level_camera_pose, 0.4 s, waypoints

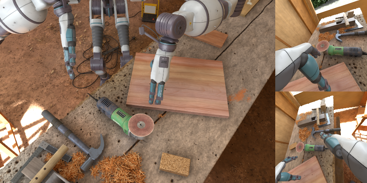R -163 602 627, 81 58 -11, -52 61 -60, 35, tips 73 128 92, 37 177 119, 6 189 125. L 73 716 552, -10 99 12, 3 -12 99, 119, tips 21 14 152, 30 -130 154, 6 -130 155. Camera 865, 1 81 59, 100 -1 0
R459651407581558489448561440035t500500500i500500500m500500500 L518679388490599512503488599119t500500500i500500500m500500500

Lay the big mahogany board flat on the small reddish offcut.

R469644413593538504465589470035t499500500 L539680399481597517462477590119m500501500
